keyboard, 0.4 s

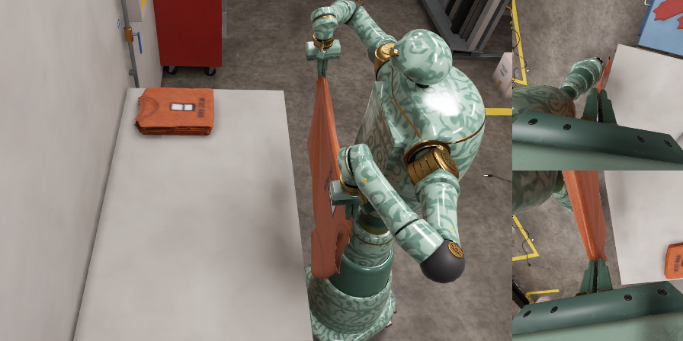R 285 1039 1400, 12 99 1, -99 12 -3, 4. L 306 1037 781, 14 99 0, -99 14 -4, 5. Base. Camera 1563, 4 75 67, 100 -5 0

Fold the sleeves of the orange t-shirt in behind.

R> d4 f18 l1 x4 L> d5 f19 w1 l1 z2
